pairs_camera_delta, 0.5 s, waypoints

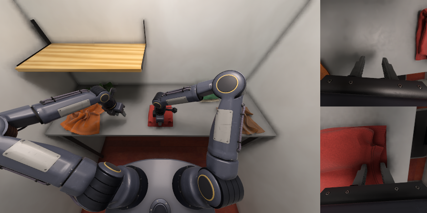R -1 104 743, 0 62 79, -1 79 -62, 32. L -256 51 695, 12 48 87, 98 8 -18, 41. Base. Head 0 52. Camera 1468, 0 -61 -79

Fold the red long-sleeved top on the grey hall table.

R: position x=+0 y=-4 z=+5 rotation rx=+0.0 ry=-0.1 rz=-0.1 grip=-17 | L: position x=+0 y=+0 z=+0 | base forward=+0 left=+0 turn_left=+0.0 | head pan=+0.2 tilt=-0.1
